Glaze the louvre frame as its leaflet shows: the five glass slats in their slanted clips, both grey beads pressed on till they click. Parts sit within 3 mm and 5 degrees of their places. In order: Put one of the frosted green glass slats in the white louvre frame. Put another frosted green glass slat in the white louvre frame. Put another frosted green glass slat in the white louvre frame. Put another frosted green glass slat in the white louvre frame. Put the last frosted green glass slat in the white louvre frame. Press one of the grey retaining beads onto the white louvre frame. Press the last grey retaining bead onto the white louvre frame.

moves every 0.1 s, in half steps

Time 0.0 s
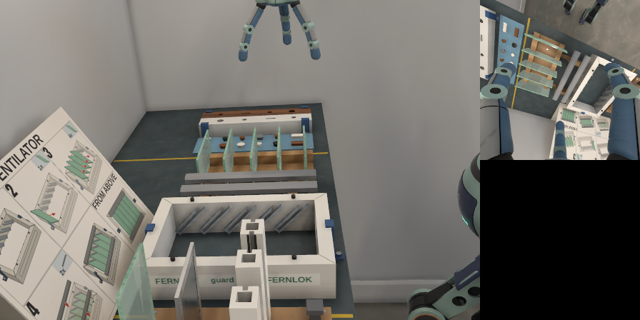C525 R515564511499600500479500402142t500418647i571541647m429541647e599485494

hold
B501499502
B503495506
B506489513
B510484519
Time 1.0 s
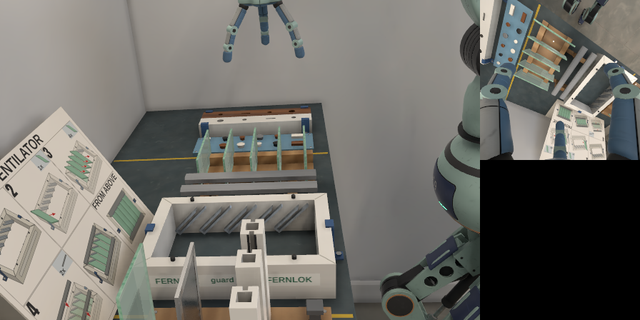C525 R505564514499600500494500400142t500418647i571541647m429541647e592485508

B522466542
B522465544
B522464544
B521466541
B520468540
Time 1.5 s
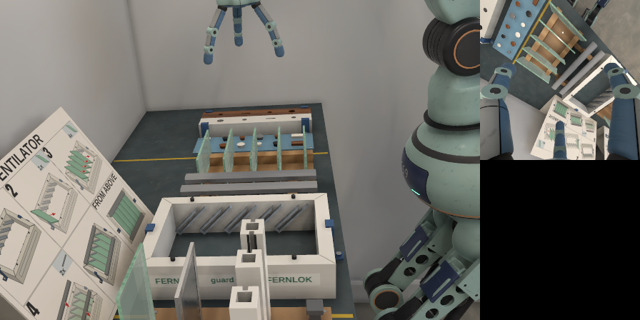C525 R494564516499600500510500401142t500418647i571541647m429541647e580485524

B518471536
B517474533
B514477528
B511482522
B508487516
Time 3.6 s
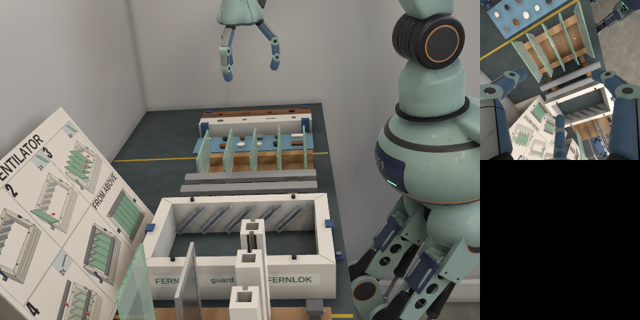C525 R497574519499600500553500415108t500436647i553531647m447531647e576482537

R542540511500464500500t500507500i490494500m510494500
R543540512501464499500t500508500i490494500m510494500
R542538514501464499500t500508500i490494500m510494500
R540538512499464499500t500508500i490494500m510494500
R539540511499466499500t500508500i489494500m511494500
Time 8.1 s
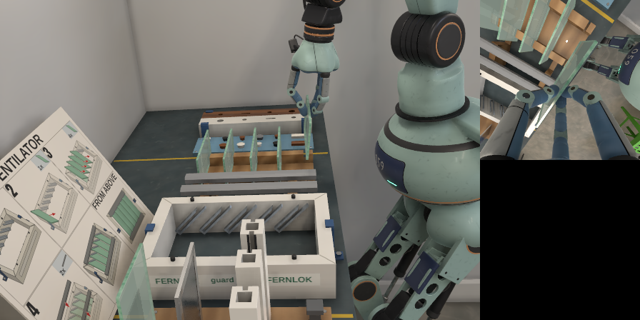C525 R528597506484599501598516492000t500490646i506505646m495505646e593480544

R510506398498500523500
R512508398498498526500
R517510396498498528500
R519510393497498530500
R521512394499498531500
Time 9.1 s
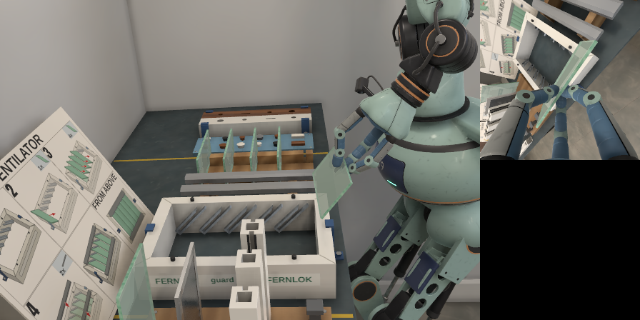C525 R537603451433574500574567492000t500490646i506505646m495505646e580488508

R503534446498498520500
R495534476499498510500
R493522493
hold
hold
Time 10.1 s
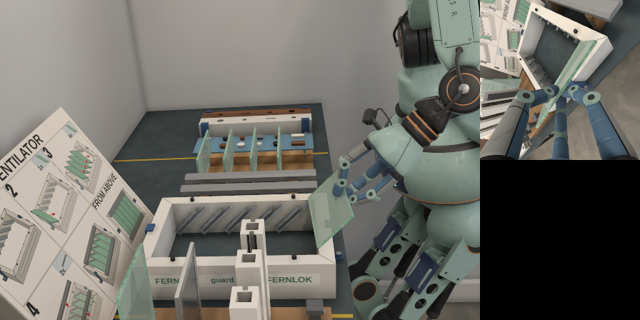C525 R535613445426567500567574493000t500490646i506505646m495505646e579497491

R489510506i474483478
R493508507
R493508502503502500500
R493510496506506500500
R494510495506506500500
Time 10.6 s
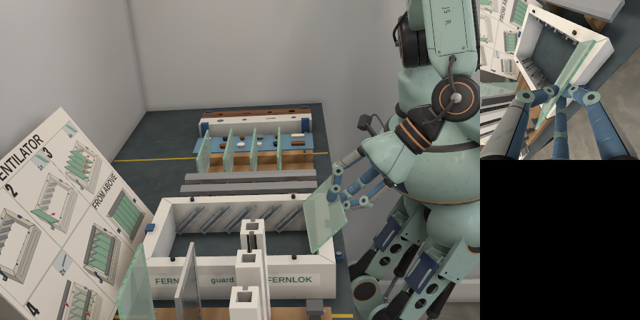C525 R533616446426567503567574493000t500490646i506505646m495505646e578499489

R495512493506504500500
R493512496503504500500
R487512496
R481518497500502500500
R477520495
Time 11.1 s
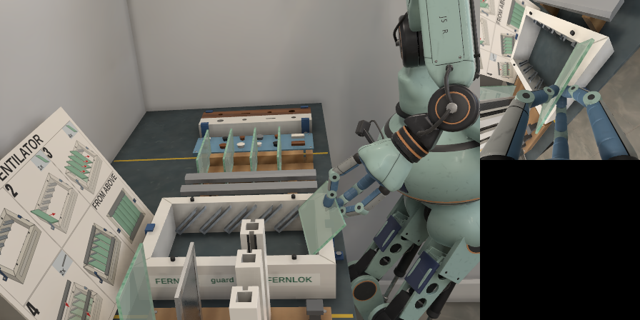C525 R531618446426567507567574492000t500491646i506505646m496505645e576502486

R478520494
hold
hold
R490508496
R501500499500500500500
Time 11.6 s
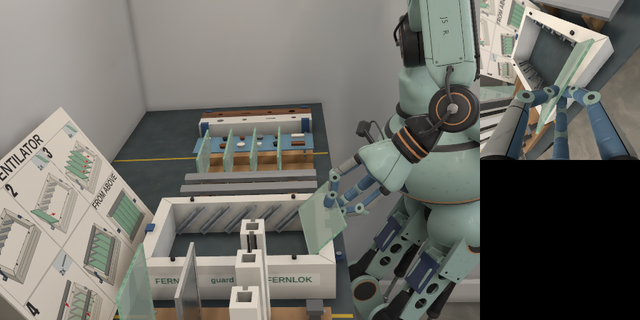C525 R531618446426567507567574492000t500491646i506505646m496505645e576502486

R508492500
R515484498
R517478496503502497500
R513478495504506496500
R507482495503508494500
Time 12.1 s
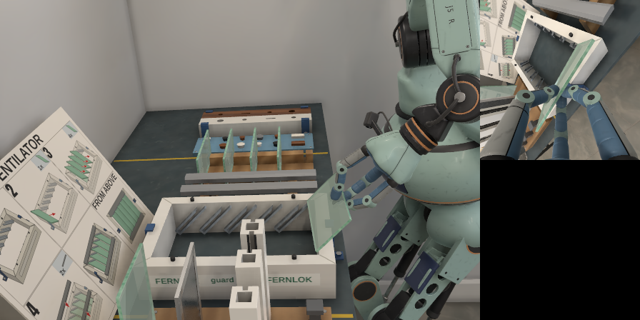C525 R534614445428569510568573492000t500490646i506505646m496505646e578500488

R504484496503506494500
hold
R501498499
hold
hold
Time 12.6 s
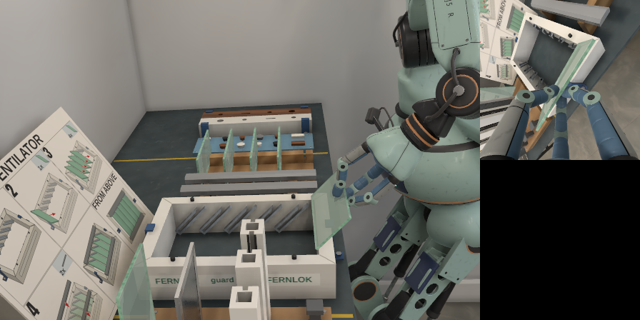C525 R535613445430570512570571491000t500490646i506505646m496506646e579499489

R504496501496496504500
R506494503495494509500
R501496501496494507500
R497500500
R493506502
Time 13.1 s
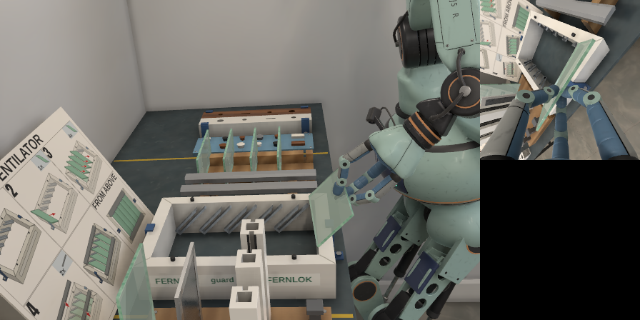C525 R535612445426567507567574491000t500490646i506505646m496506646e579498489

R490512502
R490510505
R492506506
R493506502503502500500
R490510496506504500500
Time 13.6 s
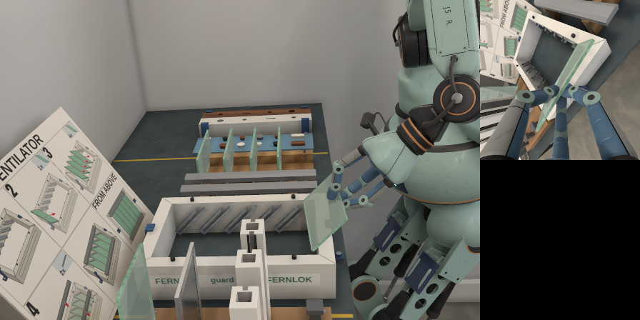C525 R533615446427567509567574492000t500490646i506505646m495506646e578500488

R490510493506506500500
R491510492506506500500
R494510495503504500500
R496510499
R497510500
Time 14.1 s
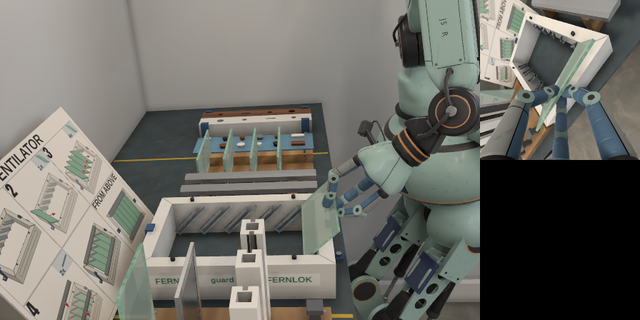C525 R530618444427567514567574491000t500490646i506505646m496506646e577503484

R494510500
R489510501
R486512501
R492508500
R497504500
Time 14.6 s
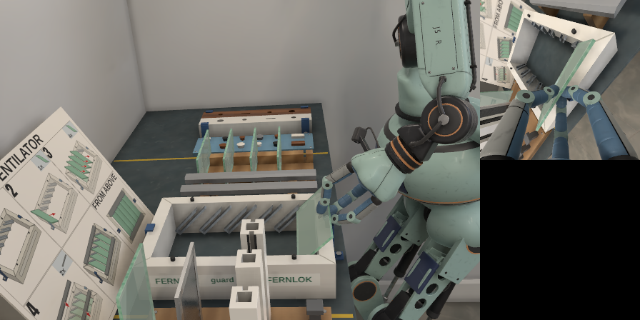C525 R528620444427567514567574491000t500490646i506505646m495505646e575505482

hold
hold
R493506502t500518489i480487484m519487484
R487512502t500506497i493495496m507495496
R492508500t500499500i501500500m499500500
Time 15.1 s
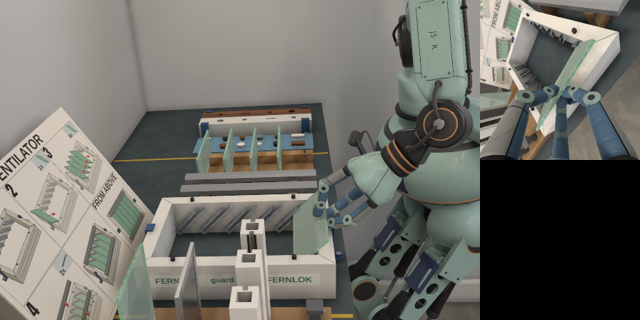C525 R526622445427567514567574491002t500490647i506506646m495506646e574506482

Rt500497500i503501500m498501500
Rt500496500i504502500m496502500
Rt500494499i506502500m493502500
Ri506502500m492502500
R506494500500500494500t500498500i506502501m492502501
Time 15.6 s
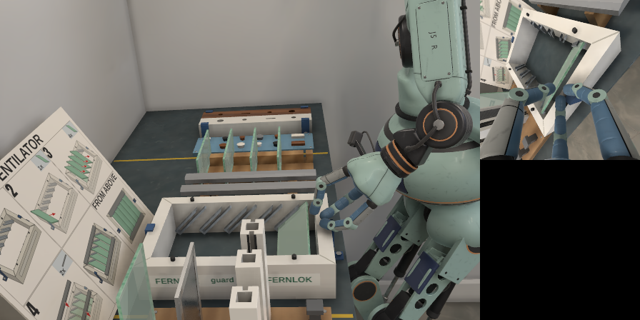C525 R526622445428568514567574492015t500482646i513508646m488508646e574507482

R513484498498500487500t500499500m492503500
R517474499496500483500m497501500
R518468498496502480500
R517458499496502475500m501500501
R511448499497502470500
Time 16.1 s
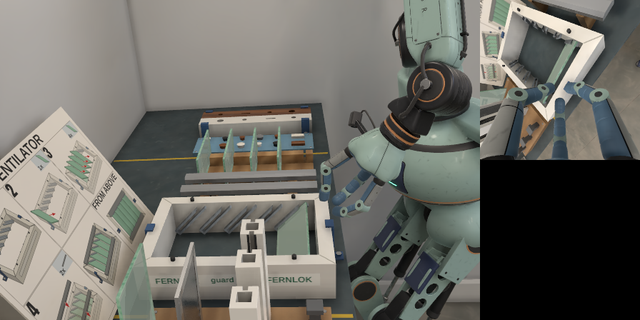C525 R531613444442580512580559489021t500482646i515509647m483510647e575499491

R505450518496500466500
R495460544494500468500
R483478572495500473500
R477492590496498478500
R476502597498498482500
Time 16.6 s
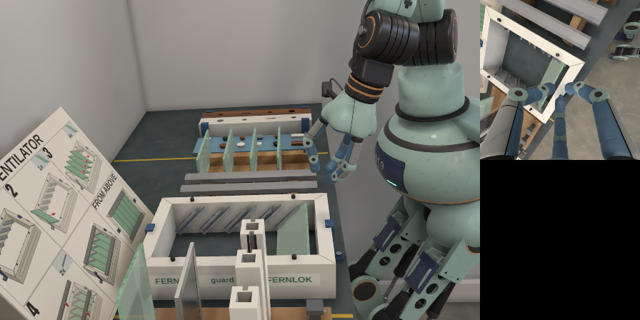C525 R529607461464593507592537488020t500482646i515509647m484509647e573488512

R473504600498498482500
R473504597498498482500
R475504599498498482500
R473504600498498482500
R472504599498498482500
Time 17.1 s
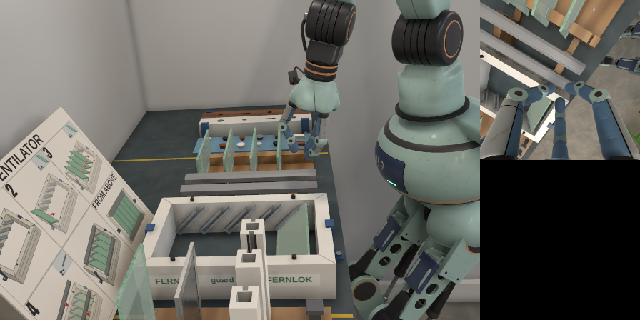C525 R522608489480598503597520489020t500482646i515509647m484509647e574484528

R473504600498498482500
R473504600499498483500
R473504597499496483500
R475506596499496483500
R477514590499498486500
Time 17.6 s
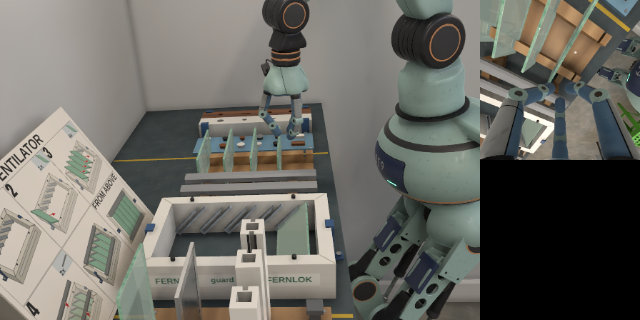C525 R515610516497600500600503491020t500482646i515509647m484509647e573484535

R482524581501498490500
R486530566
R491528546501500499500
R496518526
R499506510
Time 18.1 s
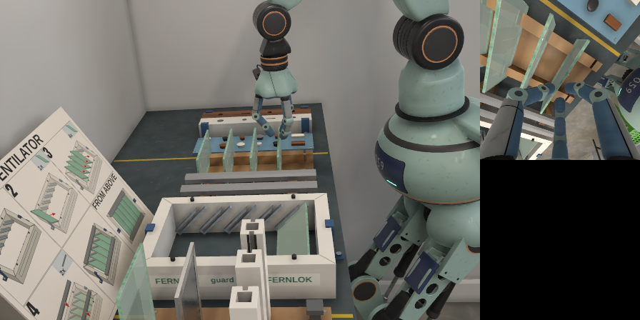C525 R512616529500600499600500491020t500482646i515509647m484509647e565486537

hold
hold
R499516499
R499530499t500504501i495497500m505497500
R500534500
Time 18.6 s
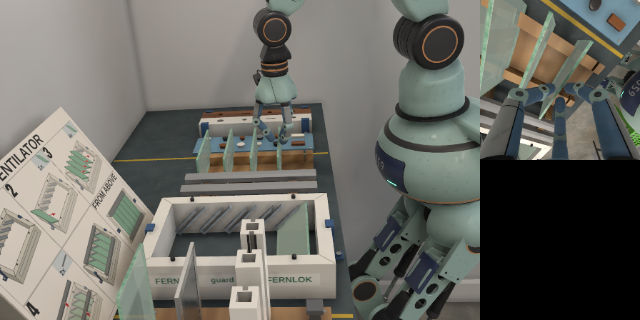C525 R512620529500600500600500491016t500484647i514508647m486508647e563487536

R501530499500498500500t500505500m505497499
R501516499t500506499i495497499m506497499
R500504500t500506500i495497500m505497500
Rt500501500i495497500
Rt500499499i495496499m499500499
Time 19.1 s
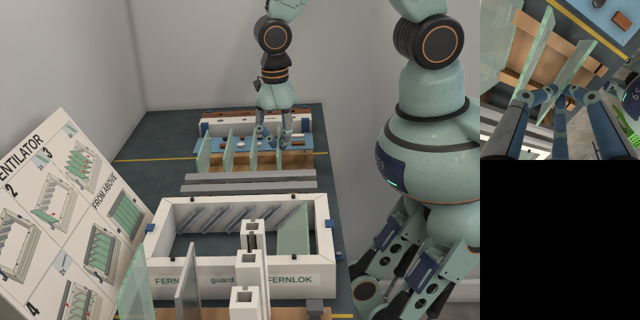C525 R512623529500600500600500492006t500487648i508506648m491506648e559489536

R500502500t500507497i493495496m507495496
Rt500517492i484490489m517490489
Rt500524486i475485478m526484480
Rt500525485i473483476m526483478
R500496500
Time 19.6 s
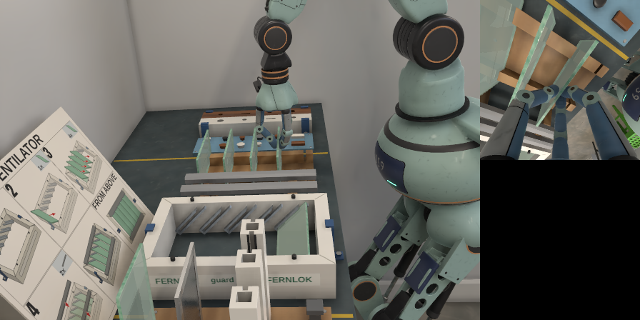C525 R512624529500600500600500492000t500490646i505505646m494505646e559489536

R500484500
R500470500
R500462500
R500456500
R500442500
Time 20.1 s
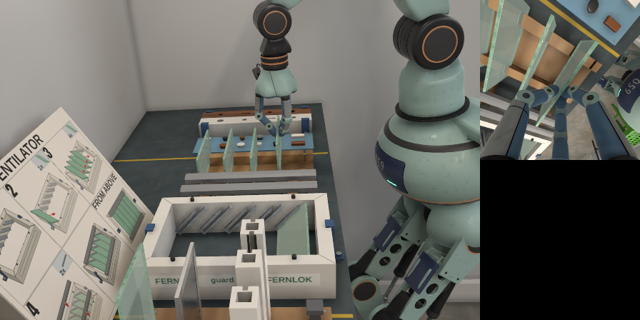C525 R512614529500600500600500492000t500490646i505505646m494505646e566486537

R500426497
R503418479502500504500
R509424457500500508500
R517454428499500513500i475482477
R521486406499500518500
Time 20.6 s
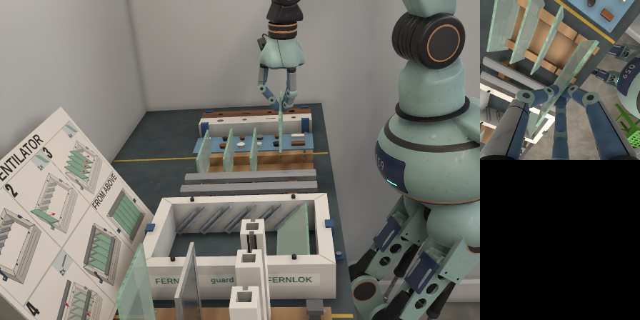C525 R514597517491600500599509492000t500490647i505505646m494505646e583481539

R524504397500500521500
R525508396498500523500
R524508394498500523500
R526510394498500526500
R526512394498498528500
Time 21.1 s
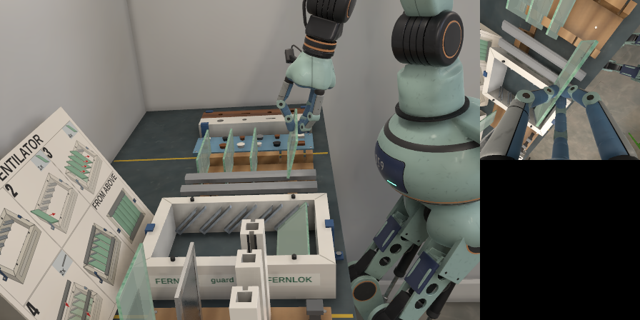C525 R521599489469595501595531492000t500490647i505505646m495505646e583481537

R526514394497498530500
R526514394497500533500
R525514396499500534500
R525516396497498536500
R524518400497498536500
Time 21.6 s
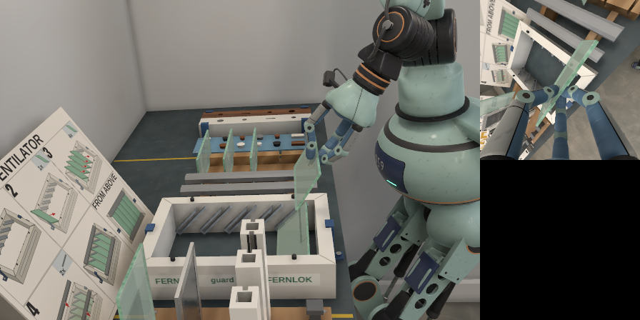C525 R527602460440580500580559492000t500490647i505505646m495505646e577486518

R513526409497498533500
R499536424498498528500
R485540454497500519500t501524485i476482478
R478536485499500507500
R485520502
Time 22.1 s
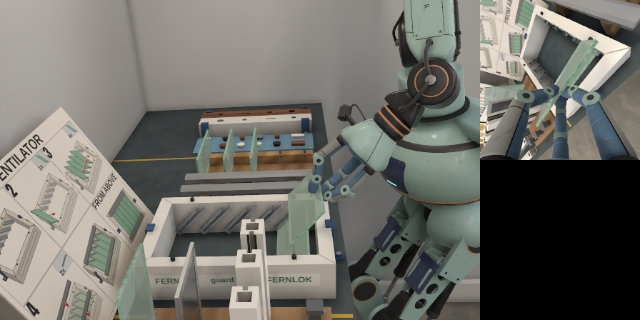C525 R524611446428569500569572491000t500490647i505505646m495505646e575496495

R494506503i474483477
hold
hold
R497502500502496504500
R493506499502494507500
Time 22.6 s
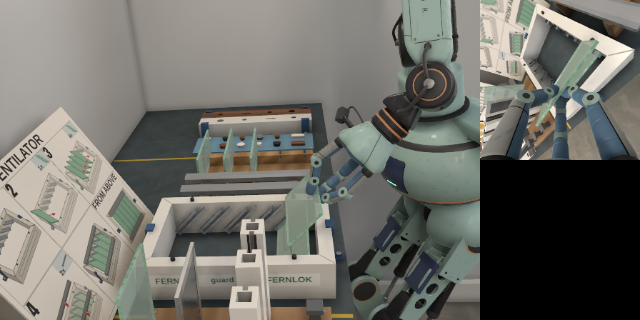C525 R524611446426568498568573493000t500490647i505505646m495505646e574496495

R490510499
R489512501
R490508505
R493506507
R493508502503504500500
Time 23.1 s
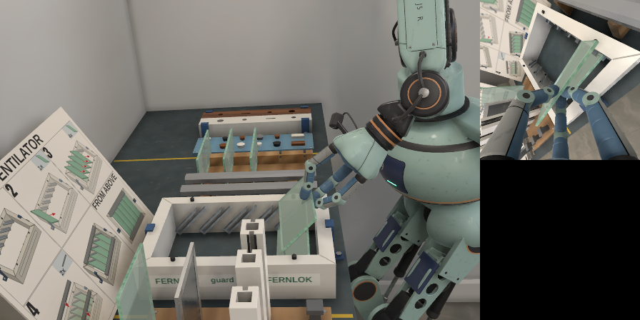C525 R521614447426567498567574493000t500490647i505505646m495505646e572498493

R490510496506506500500
R490510493507506501500
R491508495506504500500
R494510495503504500500
R497510497m525483478
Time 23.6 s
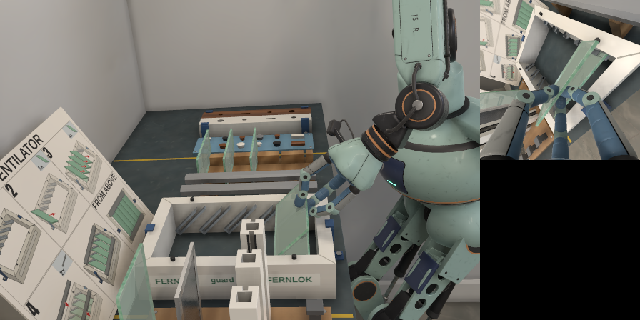C525 R519617445426567505567574494000t500490646i505505646m495505646e571502489

R499510499
R494510500
R489512501
R485514502
hold
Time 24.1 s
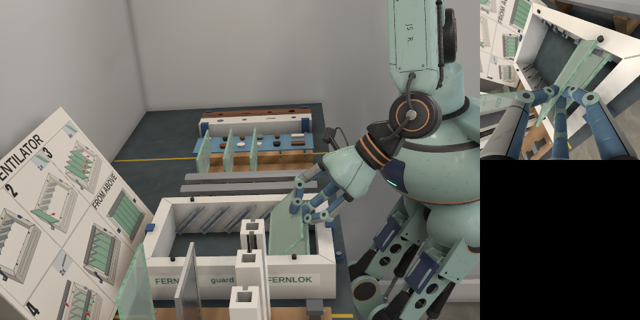C525 R516620446426567505567574494000t500490646i505505646m495505645e569504487

R499502501
hold
hold
R492510500
R480520501
R476524503
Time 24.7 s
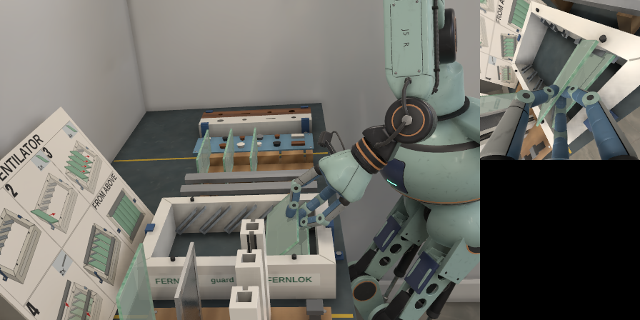C525 R514623446426567505566574494000t500490647i505505646m495505645e567506485

R477524501t500518490i480487484m520487485
R479522502t500506497i493495496m507495496
R482520502t500499500i501501500m499501500
R490514502t500497500i503502500m497502500
R497504500t500496499i504502499m496502499
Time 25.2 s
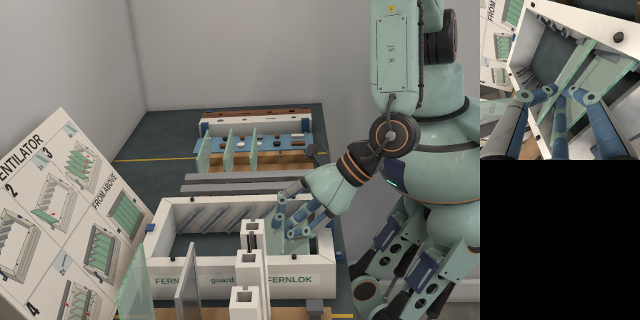C525 R508628446426567505567574494005t500487647i507506647m493505646e563510483

Rt500495499i507504500m493503500
Rt500495499i508504500m492504501
Rt500499500i508504501m492505502
R506494500501500496500i507504501m493505502
R515484498499500489500t500500501i507505501m493505501
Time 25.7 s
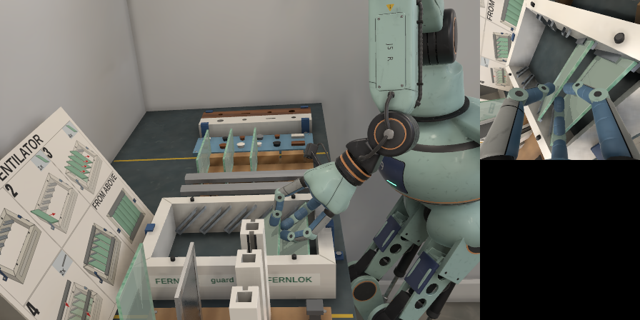C525 R509627446427568505568573494018t500483647i515508646m485508646e563509484

R521472498499500483500t500499500m495505501
R520464499499500477500i500500501m499501501
R516454501499500472500i497499500m502499500
R511442502497500468500m504498500
R504444525497500465500
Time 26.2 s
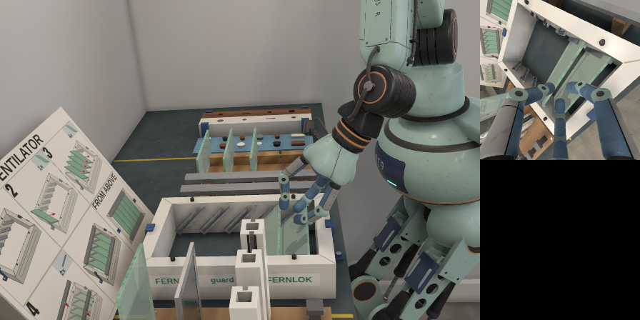C525 R514617446444583504583556493023t500482647i517510647m483510647e566498497

R492462563497500468500i499499500m502499500
R480480590499500472500
R475490602497502476500
R474494606498502479500
R475496610500500479500
